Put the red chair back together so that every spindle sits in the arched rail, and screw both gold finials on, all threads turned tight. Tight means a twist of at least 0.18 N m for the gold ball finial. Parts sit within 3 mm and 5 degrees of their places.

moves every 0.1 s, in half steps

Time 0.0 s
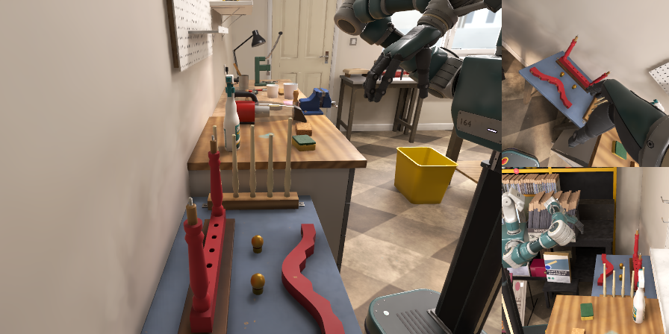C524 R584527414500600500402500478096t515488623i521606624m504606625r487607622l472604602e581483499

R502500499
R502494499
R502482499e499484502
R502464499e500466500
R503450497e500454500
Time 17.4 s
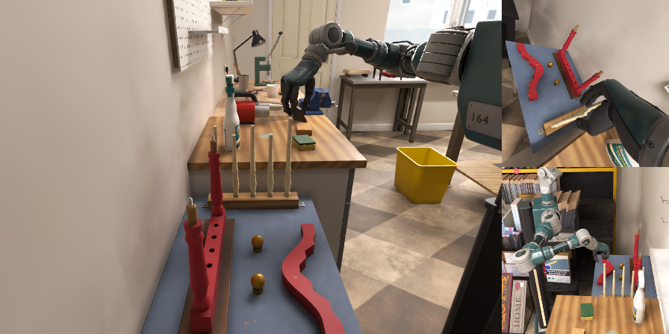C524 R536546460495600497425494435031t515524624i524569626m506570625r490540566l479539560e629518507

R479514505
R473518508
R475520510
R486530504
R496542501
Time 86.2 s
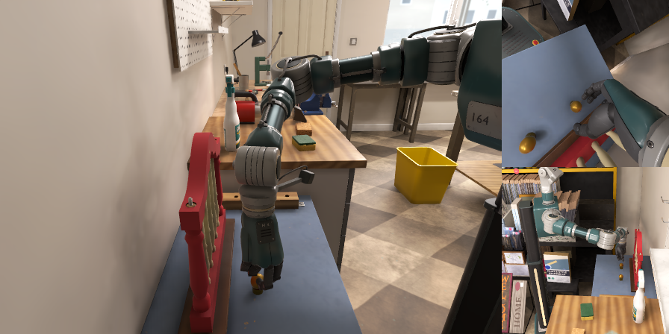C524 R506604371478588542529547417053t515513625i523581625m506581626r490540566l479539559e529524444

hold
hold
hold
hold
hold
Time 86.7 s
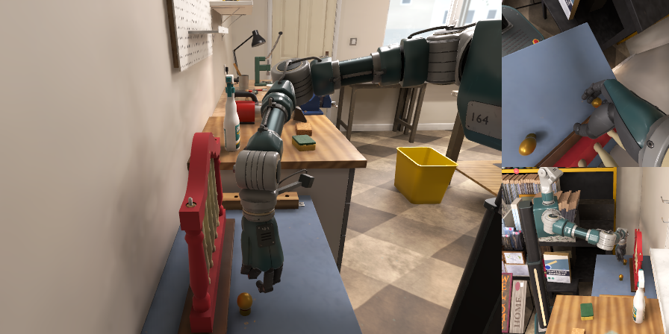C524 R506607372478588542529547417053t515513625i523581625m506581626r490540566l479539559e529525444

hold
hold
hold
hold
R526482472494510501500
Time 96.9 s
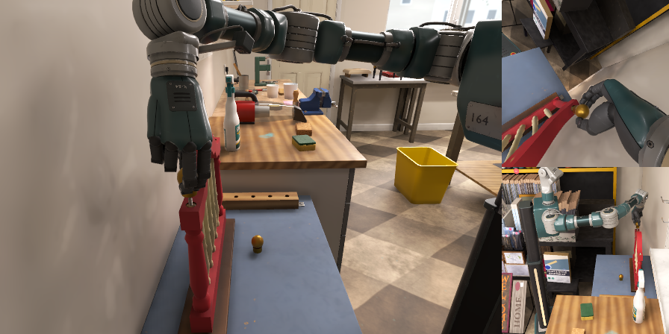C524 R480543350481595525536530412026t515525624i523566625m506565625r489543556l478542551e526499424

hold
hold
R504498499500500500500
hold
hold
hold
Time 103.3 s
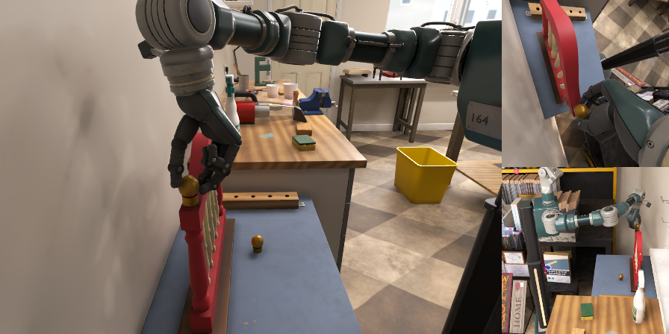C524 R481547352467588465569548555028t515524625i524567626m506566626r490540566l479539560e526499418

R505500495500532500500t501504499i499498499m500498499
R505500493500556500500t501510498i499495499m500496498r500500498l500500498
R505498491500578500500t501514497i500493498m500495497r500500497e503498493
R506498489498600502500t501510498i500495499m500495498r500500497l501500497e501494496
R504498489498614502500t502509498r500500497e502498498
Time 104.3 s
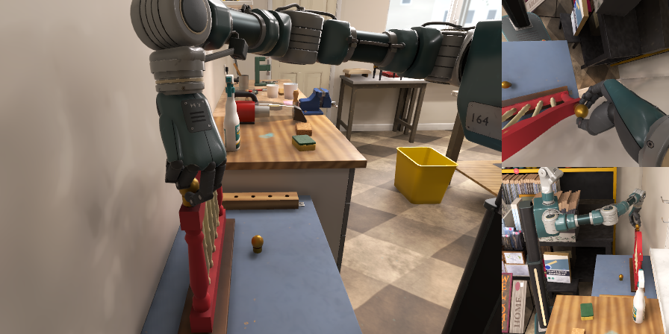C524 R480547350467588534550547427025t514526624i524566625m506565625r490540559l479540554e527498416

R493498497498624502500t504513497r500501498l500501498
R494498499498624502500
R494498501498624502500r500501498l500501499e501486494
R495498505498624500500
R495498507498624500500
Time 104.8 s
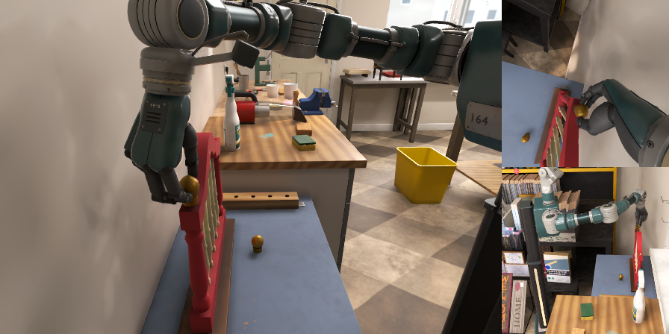C524 R479547350511588546467547418025t514526624i524566625m506565625r490542556l478541552e527495416

R497498509500624502500t505513497r499501499l500501499e503486495
R499498508500624502500e503482491
R502498510500624502500e503486495
R504498510498624500500e501492496
R506498509500624500500e503492493
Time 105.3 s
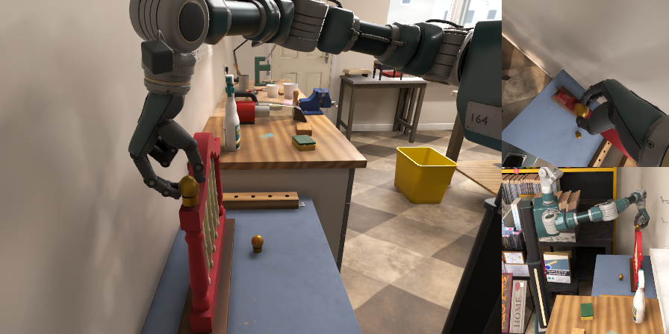C524 R479547351547588505412547501025t515527624i525567625m506565625r490543555l478542551e528491417

R508498509500622500500e501496494
R509498509500622500500t503512497i498491498e501496496
R511498506500624500500e504496497
R513498504500624500500e501500494
R512498502500624500500e501502494
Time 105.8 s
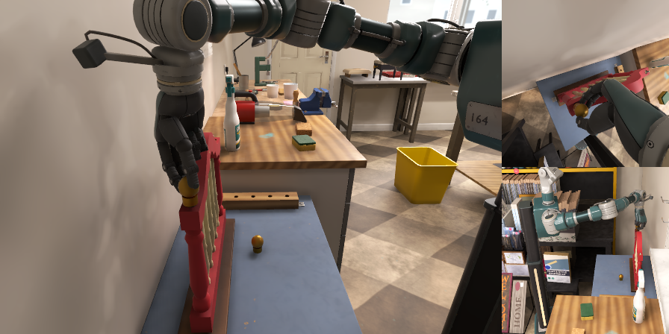C524 R480547352527588461460547579025t515527624i524567626m506565625r490543555l478542551e528489417

R514498502500624500500e501500494
R514498500500616500500e501498494
R510498498500576500500
hold
hold
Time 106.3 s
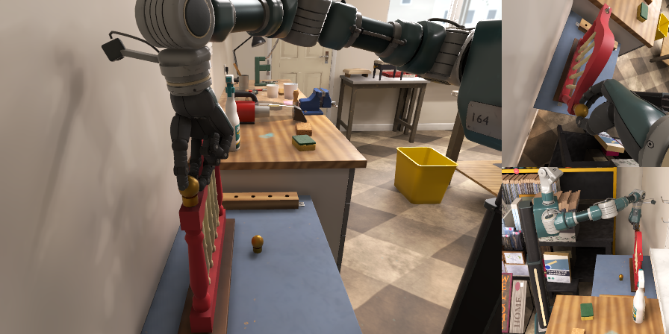C524 R480547352492588453526547584025t515527624i524567626m506565625r490543555l478542551e529489417

hold
Rt501506499i499495499m500497499
R502496500500498500500t499500500i500499500m500499500
R502496500500496500500t500499500i500501500m500501500
R502498498500492500500t500499500i500502500m500502500
R502498498500480500500t501498500i500502500m500502500
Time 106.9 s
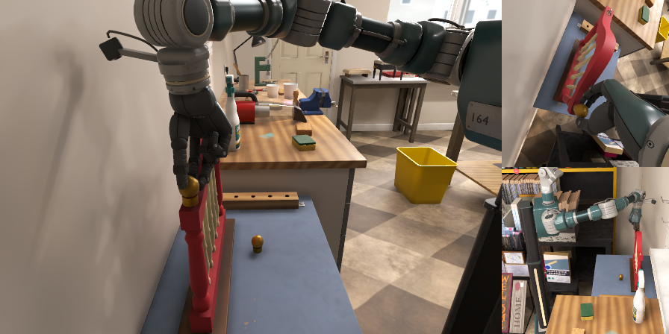C524 R480547352494588453524547585028t515525624i524569626m506567626r490543555l478542551e529489417

R500500498500460500500t501497500i500503500m500502500
R496500499502428500500t500495500i500505500m500507500r500499504l500499503
R493500497502398500500i500504500e501502494
R495500495502382500500m500504500r500498507l501498506
R495498493502378500500r500499504l501499503
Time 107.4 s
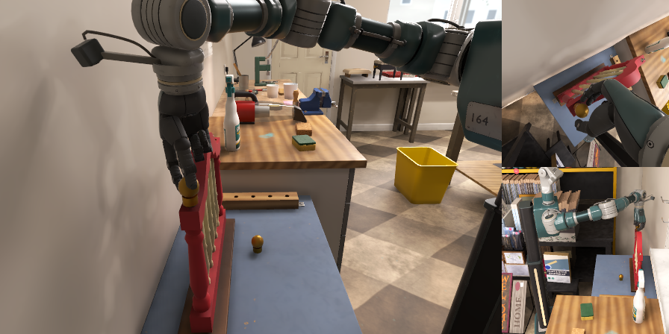C524 R480547352529588463456547577039t515520624i524574626m506574626r490541562l478540556e528489417

R497498492502380500500i499499500m500499500l500500503
R498500490500380500500r500500502l500500502e497506494
R500500490500378500500e500502498
R502498488502378502500r500500502
R506498487502378502500r500500502l501500501
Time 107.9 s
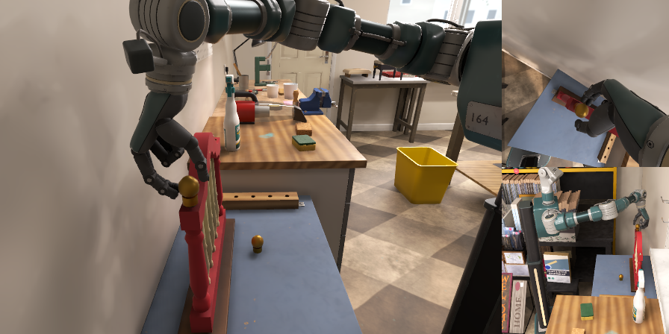C524 R479546351547588503412547508039t515520624i523573626m506574626r490540564l478540558e528491416

R508500489502380500500
R509500491502380500500e497516496
R511500492502380500500l500499501e497514496
R513498492502378500500e497516494
R514500496502378498500e497518494
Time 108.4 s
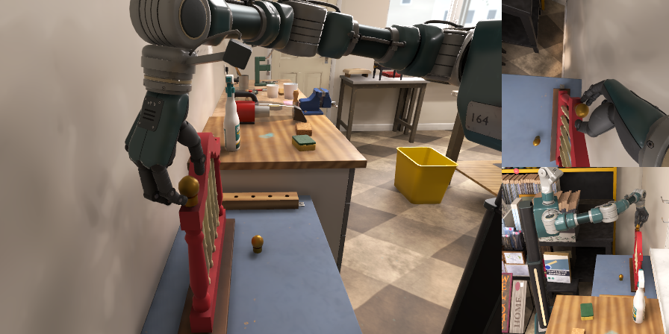C524 R480546350515588545459547422039t515520624i523573626m506574626r490540566l478539560e527494416

R514500498502378498500e497518494
R514500500500380500500e496514499
R514500502500380500500e496516499
R513500504502380500500e497514494
R511500504502378498500e499514492
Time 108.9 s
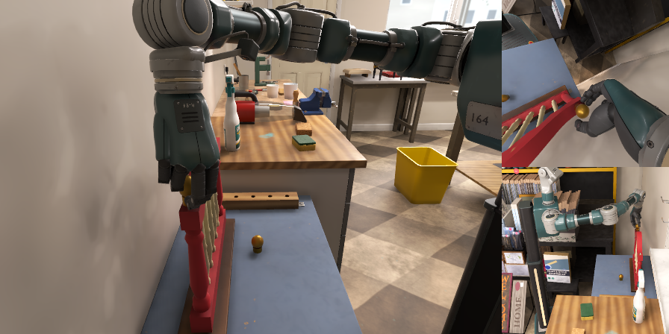C524 R481547351468588535549547426039t515520624i523573626m506574626r490540566l478539560e527498417

R509498507502378500500e497510492
R509500507502378500500e500506498
R506500509502380500500
R504500510502380500500
R502500510502380500500
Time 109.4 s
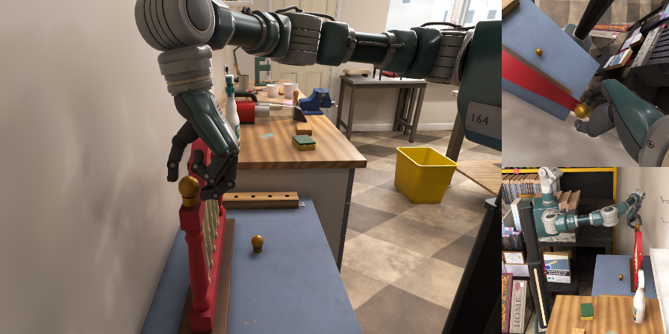C524 R481547351453588488588548508039t515520624i523573626m506574626r490540566l478539560e526500418

R499498508504378499500e501498496
R497498507504386499500e501494492
R498498502502426500500
R502500500
R504500499500496500500
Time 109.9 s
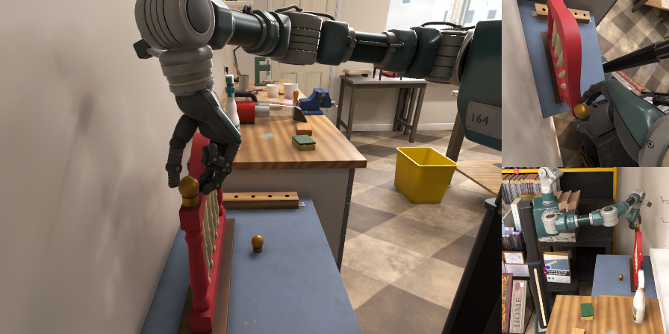C524 R481547352470588463565547560039t515520624i523573626m506574626r490540566l478539560e527499418

hold
Rt500503500i500495500m500497500
Rt500505500i500493500m500495500
R502498498500502500500t500505500i500493500m500494500
R502498498500504500500t500504500i500493500m500494500
R504498497500506500500t500504500i500498499m500494500
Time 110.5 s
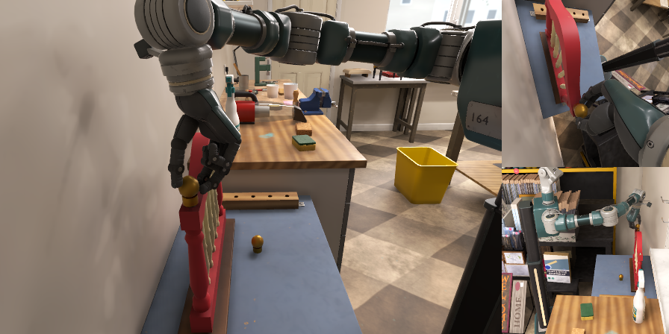C524 R481547352469588464566547558027t515525624i524567627m506567626r490540566l478539560e527499418

R504500497500508500500t500499500m500494500
R504500497500510500500t500507498i499492498m500497498l501500499
R504498497500518500500t501514497i499489498m500495497r500500497l501500497
R503498495500532502500t502518495i499488497m500493496
R505498493500556502500t502515496i499490497m500494497r500500497l501500497e501500494
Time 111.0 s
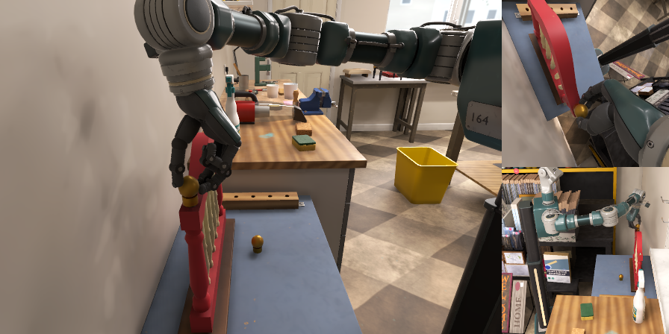C524 R481547352463588470576547545024t514527624i525566626m506565625r490540563l479539557e526500417

R507500491498578502500t503515496i498489497r500500497l501501497
R504498489498600500500t504517495i498488496m499493497e501500494
R504498489498614500500t504515496i498489497m500494498r500500497l500500498e501498494
R502498488498622502500t504514496i498490497r500501497l500500498e501498496
R500498490498624502500t504516496i498489497m500493498l500500498e499496494
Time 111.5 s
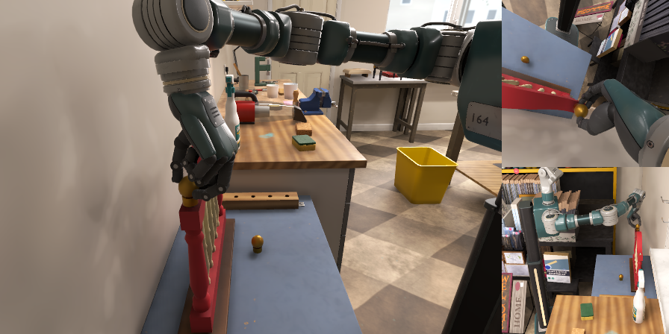C524 R481547350454588512581547465024t514527624i525565626m507565625r490541559l479540553e527499416

R499498492498624502500t505518495i497487497r500501498l500501498e502492498
R497498492498624502500t505520494i497486496m499491497r500501498e501492496
R495498495498624502500l500501499e501494496
R493498497498624502500m500492497r500501499l500501499
R492498501498624502500t506521494r499501499
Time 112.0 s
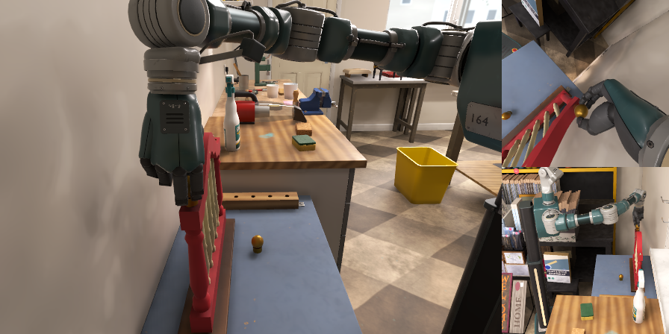C524 R480547350490588546506547412023t514527624i524565626m506564625r490542556l478541551e527497416

R492498503498624502500e502486498
R495498505500624502500e503484495
R497498507500624502500
R497498509500624502500e503486493
R500498510500624500500e506486497
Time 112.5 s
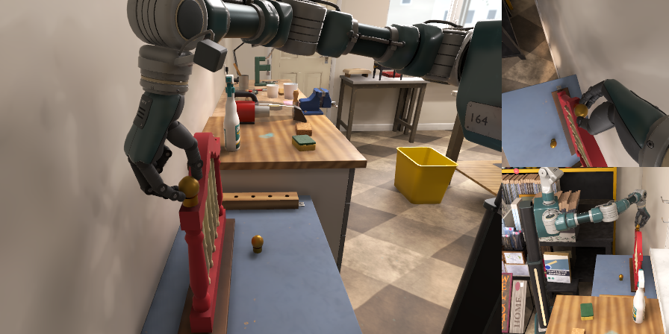C524 R479547351536588530424547454023t514528624i524566626m506565625r490542556l478541551e528493416

R502498512500624500500e503488495
R504498512500624502500e504490497
R508498511500624502500e501492496
R510498511500624500500e501496496
R511500508500624500500e503494493
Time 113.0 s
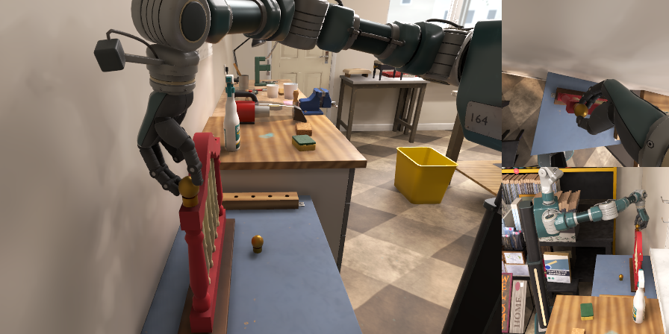C524 R479547352543588480425547546023t515528624i524566626m506565625r490542556l478541551e528490417

R511498506500624500500e503496491
R513498504500624500500e503500493
R514500502498624500500e499502494
R514498500498624500500e499502494
R514498498498616500500e501500496
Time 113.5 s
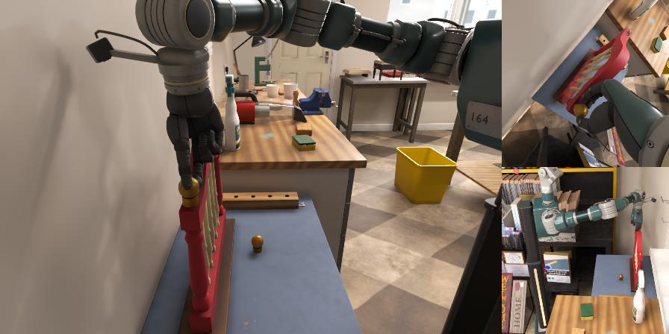C524 R480547352502588453506547588023t515528624i524566626m506565625r490542556l478541551e528489417

R510498498500574498500
R506498497500530498500
Rt505516495i498486496m500493497r500501500
Rt504514496i498487496
Rt503511497i498490497m500495498
R502498498t501504499i499497499m500498499
R502498498500498500500t499500500i500501500m500501500r500499500
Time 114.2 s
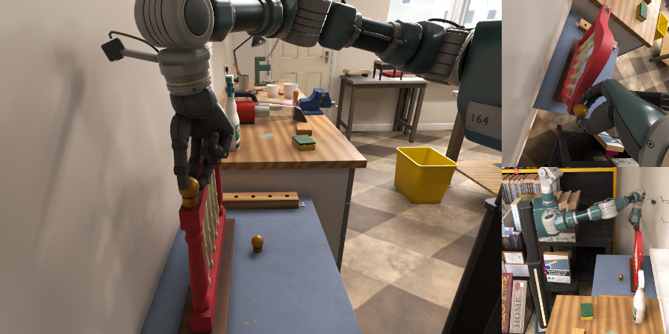C524 R481547352492588453527547584024t515527624i524567626m506565625r490543556l478541551e529489417

R502498498500496500500t500499500i500501500m500501500
R502498498500492502500t500498500i500501500m500502500
R500500500500478502500t500498500i500502500m500502500
R498500500500460500500t500495500i499506499m500505500r500500501l500499501
R496500499500426500500t500495500i499507499m500507500r500500503l501498503
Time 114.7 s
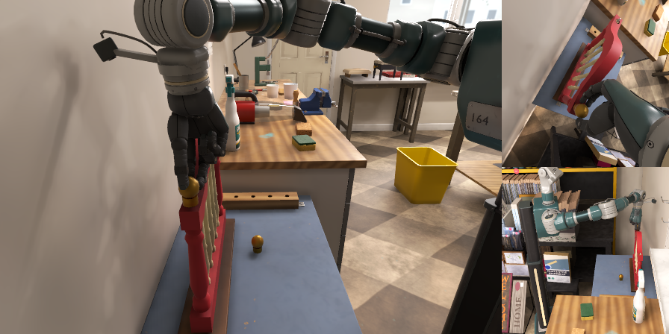C524 R480547352502588452508547588034t515523624i524573626m506571625r490542557l478541551e528489417

R495500497502398500500i499504499m500505500r500499503l501499505
R495500495502382500500i500500499m500502500r500498507e499504494
R495498493502380500500i500498500r500499505l500500502
R496498490502380500500r500500504l500500502
R498500490502378500500r500500502e499508494
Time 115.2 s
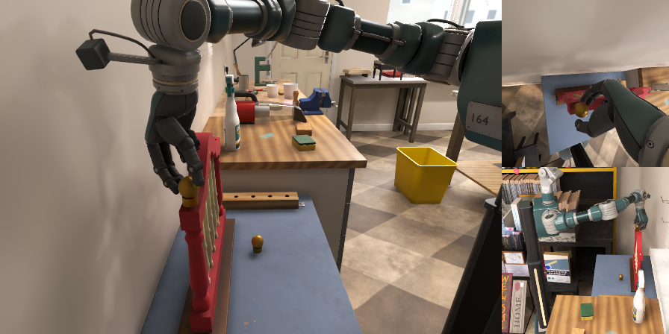C524 R479547351539588473435547559039t515520624i524574625m506574625r490540564l478540556e528490417

R500500490502378500500r500500502l500500502e499506494
R502498489502378500500e499508494
R506498487502380500500l500500501e497514492
R506500489502380500500l501500501e497516494
R509500491500380500500e498512500
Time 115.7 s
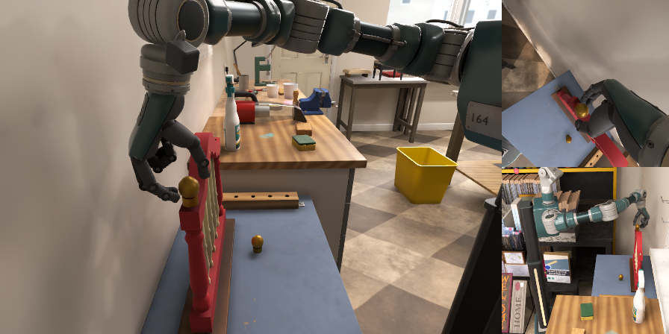C524 R479547351539588527420547462039t515520624i524574625m506574625r490540566l479540559e528492416

R511500492500378500500
R513498494502378500500l500499501
R513500494502378500500
R514500496502380500500e497516494
R514500498502380500500e500512498
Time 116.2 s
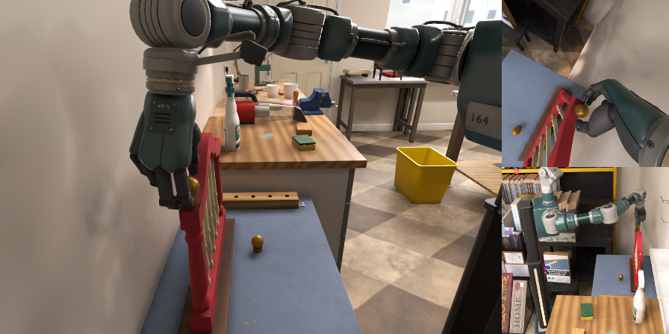C524 R480547350495588547495547412039t515520624i524574625m506574625r490540566l478539560e527496416

R514498502502380500500e497512494
R515500504502378498500e497516494
R511500506502378498500e500510498
R509500507502378498500
R508498509502380500500
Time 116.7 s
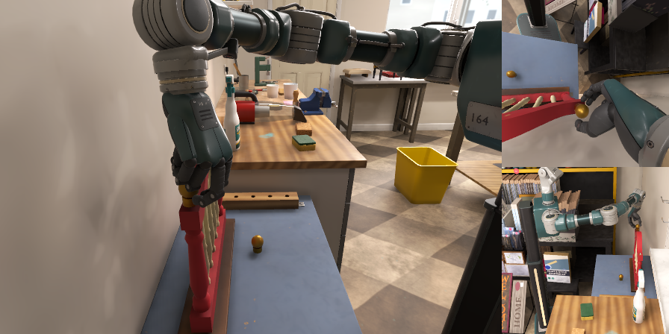C524 R481547351456588518575547454039t515520624i524574625m506574625r490540566l478539560e527498417

R506500509502380500500
R504500510502380500500e500502498
R501500508502378498500e501498496
R499498508502378500500e499496496
R497500507502386500500e499498494
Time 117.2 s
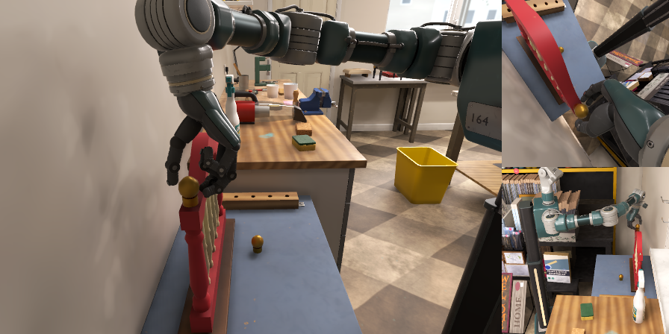C524 R481547352462588470576548544039t515520624i524574625m506574625r490540566l478539560e527499418

R499498504502426500500
hold
hold
hold
Rt500504500i500495500m500495500
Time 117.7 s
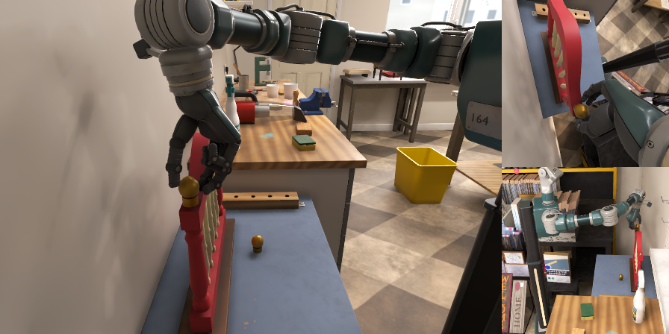C524 R481547352470588463565547560039t515520624i524573625m506574625r490540566l478539560e527499418

R504500499500502500500
R504500497500504500500t500504500i500495500m500495500
R504500497500506500500t500503500i500495500m500495500
R504498497500508500500t500503500i500495500m500495500
R504498497500510500500t500504500i500500499m500495500
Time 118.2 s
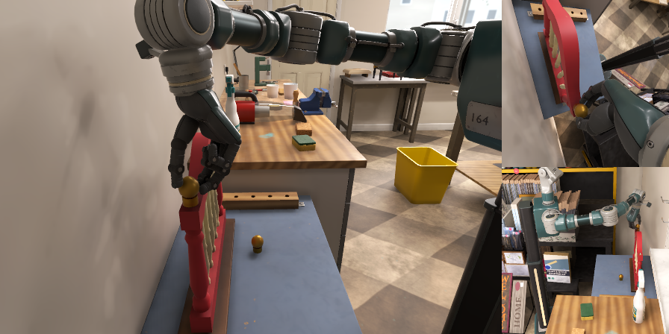C524 R481547352469588464567547557027t515525624i524567626m506567626r490540566l478539560e527499418

R504498497500518500500t500503499i500497499m500498499
R505500495500532500500t501510497i499493498m500495497r500500498l501501498
R507500495500556502500t502514496i499490498m500493496r500500497
R507500493498578502500i499492498r500500497l501500497
R506498489498600502500t503514497m500493498r500500497l501500497e501500496
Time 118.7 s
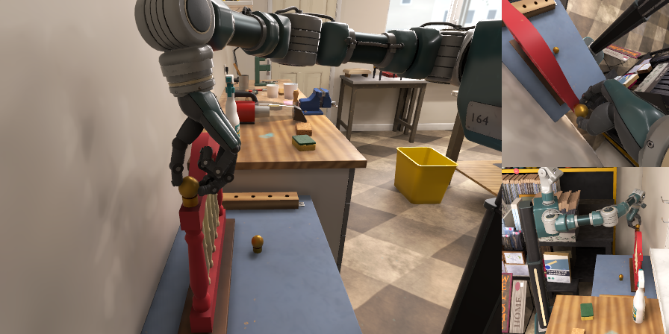C524 R481547351455588482586547520024t514527624i524566625m506565624r490540563l479539557e526500417

R504498489498614500500i498492498r500500497e501496492
R502498488498622500500t503515496r500500497l500500498e501496492
R500498490498624502500t503517495i498491497m499492497r500500497l500500498e499498492
R496500490498624502500t504519494i498489497l500500498e501494494
R497498492498624502500t504519494m499491496r500501497l500501498
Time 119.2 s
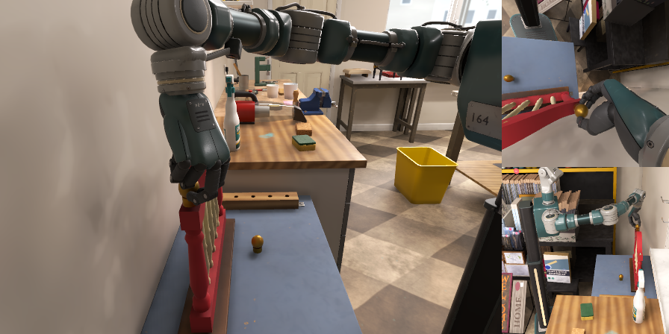C524 R481547350460588527565547441023t514527624i524566625m506565625r490540559l479540554e527498416

R495498495498624502500l500501498
R493498497498624502500
R494498499498624502500e501486496
R492498501498624502500t505519495r499501499l500501499
R495498505498624502500
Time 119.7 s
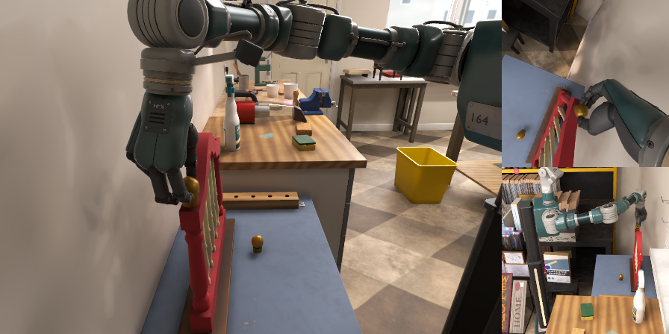C524 R480547350511588546468547417023t513528624i524566625m505565625r490542556l478541551e527496416

R495498507498624502500e502486498
R497498509500624502500i498488497r500502499
R500498510500624502500
R502498510500624500500e503490495
R504498512500624500500e503488493
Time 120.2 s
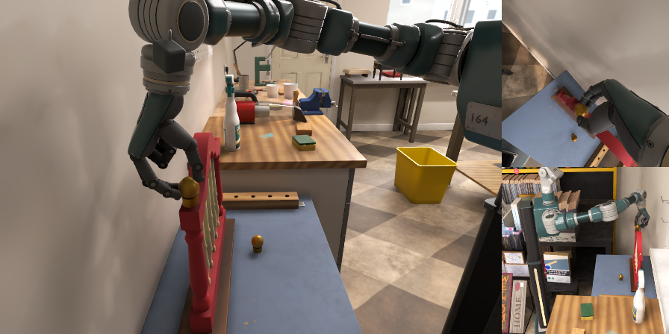C524 R479547351546588511412547491023t515529624i524567626m505566625r490543556l478541551e528492417

R506500511500624500500e503488493
R508500511500624502500e503490495
R509498509500624500500
R511500508500624500500
R513500506500624500500e501500494
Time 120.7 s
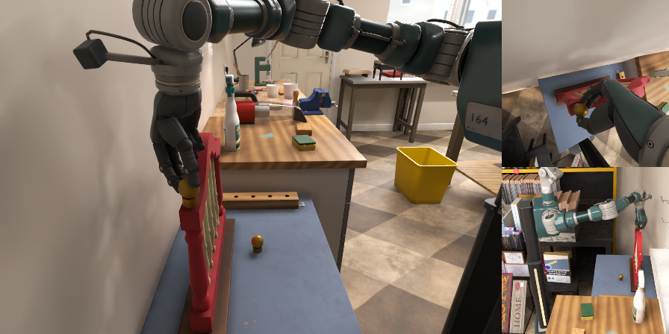C524 R480547352531588464452547574023t515528624i524567626m505565625r490543556l478541551e528490417

R515500504500622500500e501500494
R514498500498622500500e501500494
R514498500498616500500e499502494
R510498498500576500500
R506498499500532500500
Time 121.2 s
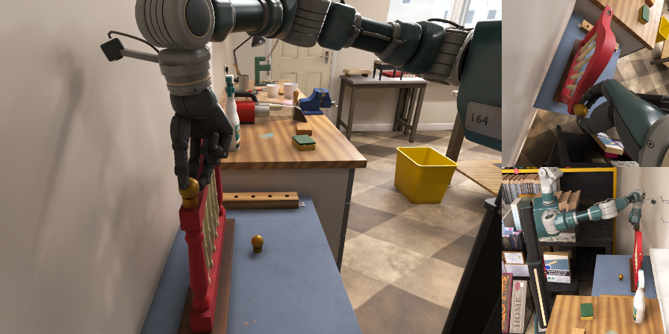C524 R480547352492588453526547584023t515528624i524567626m505565625r490543556l478541551e529489417

hold
hold
R502498498500498500500t502514496i498490497m501493498
Rt501505499i499497499m500498499
R502498498500496500500t500499500i500501500m500501500
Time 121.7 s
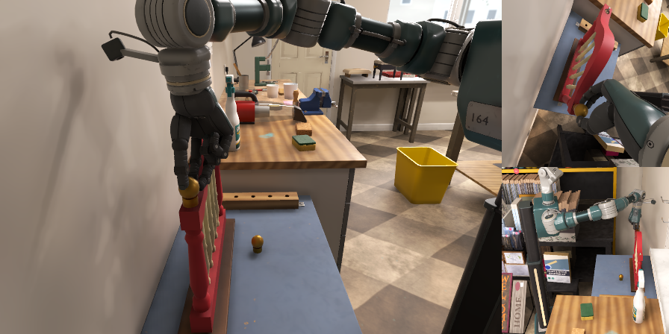C524 R480547352492588453526547584024t515528624i524567626m506566625r490543556l478541551e528489417

R502500500500492500500t500499500i500501500
R502500500500478500500t500498500i500501500m500502500
R500500500500460500500t500498500i500502500m500502500
R496500499502428500500t500494500i500506500m500506500r500499501l500499501
R493500497502398500500r500499502e499504492
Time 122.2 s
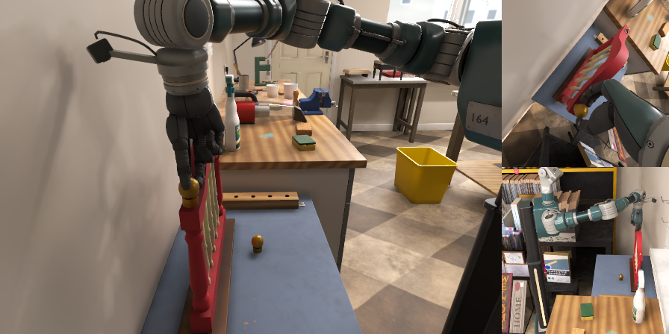C524 R480547352511588454492547588034t515523624i524573626m505571625r490543556l478541551e528490417

R493498493502382500500i500503499m501504500r500498506l501498505
R495498493502380500500i500500499r500499504l501499504
R496500490502380500500r500499506e499508494
R498500490502378500500r500499505l500500502e499506494
R500498490502378500500r500499503e501502496
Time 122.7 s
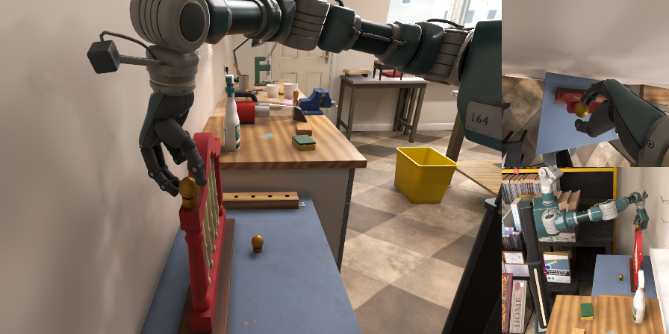C524 R479547351546588488419547535039t515520624i524574625m506574625r490540565l478539556e528491416

R504498489502378500500r500500502l500500502
R506498487500380500500
R506500489500380500500r500500501l501500502
R507500491502380500500e499514496
R511500492502378500500e499510496
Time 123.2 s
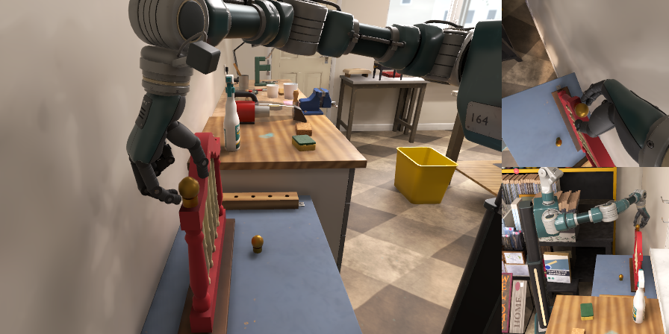C524 R479547351536588530425547454039t515520624i524574625m506574625r490540566l479539559e528493416

R513498492502378500500l500500501
R513500494502380500500
R514500498502380500500
R514500500502378498500e500514498
R514500502502378498500e500512498
